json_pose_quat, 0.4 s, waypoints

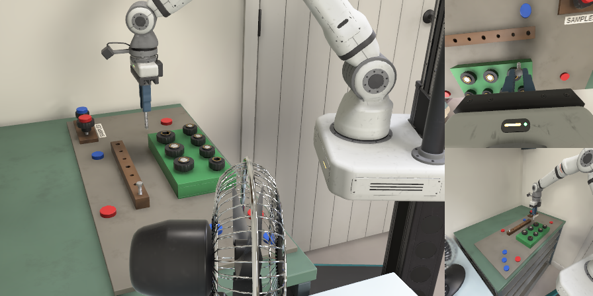R 633 39 155, 2 1 -100, 37 -93 0, 16. Camera 423 1285 658, 1 -89 -45, -100 -1 1
{"arm": {"position": [0.633, 0.039, 0.155], "rotation": [0.001, -0.982, -0.187, -0.008], "gripper": 0.016}}

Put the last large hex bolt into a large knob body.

{"arm": {"position": [0.586, 0.041, 0.153], "rotation": [0.002, -0.982, -0.187, -0.005], "gripper": 0.007}}
